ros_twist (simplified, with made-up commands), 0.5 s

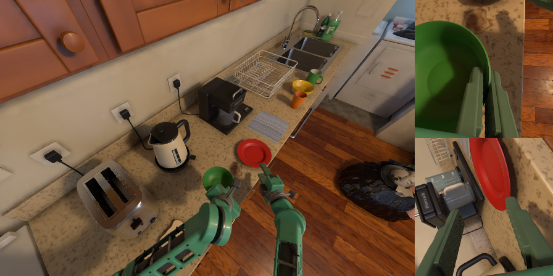R 650 -13 993, 75 56 -36, -29 -21 -93, 52. L 479 69 1035, 65 5 -75, -27 -92 -29, 6. Base. Camera 263 38 1639, 51 31 -80, 52 -86 0

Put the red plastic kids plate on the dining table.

right_twist: {linear: {x: 0.056, y: 0.013, z: -0.054}, angular: {x: 0.00, y: 0.00, z: 0.00}}
right_gripper: {position: 0.052}
left_twist: {linear: {x: 0.000, y: 0.000, z: 0.000}, angular: {x: 0.00, y: 0.00, z: 0.00}}
left_gripper: {position: 0.001}
cmd_vel: {linear: {x: 0.001, y: 0.000}, angular: {z: 0.000}}
